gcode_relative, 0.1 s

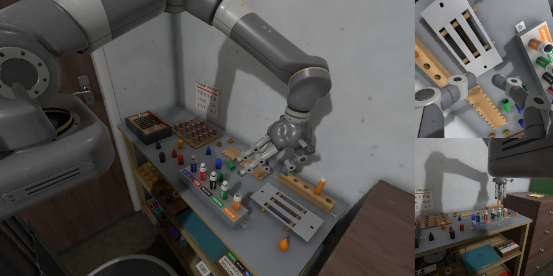R 564 -232 161, -4 3 -100, -80 60 5, 24, tips 0 -24 176, 30 124 158, 0 23 178, -30 121 160. Base. Camera 80 -430 584, 57 61 -55, 74 -67 2

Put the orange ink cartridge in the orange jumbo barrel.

G91 G1 X18.4 Y-14.6 Z-2.2 A-0.1 B0.0 C-0.7 S23.3
